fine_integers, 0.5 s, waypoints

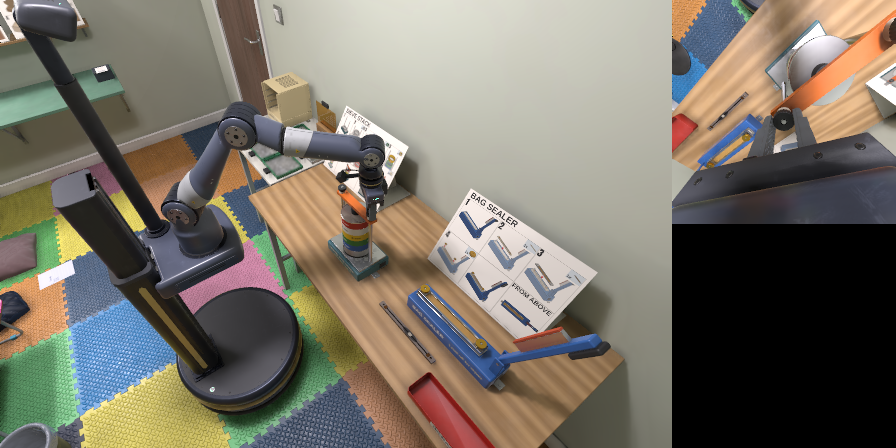R 522 -348 291, 0 0 -100, 40 92 0, 27. Base. Camera 47 -959 1051, 34 60 -72, 83 -55 -6
52192,-34829,29057,6466,30707,18,2742,0,0,0

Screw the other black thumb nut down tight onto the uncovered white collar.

52189,-34804,29033,-4723,31051,63,3842,13,-10,1
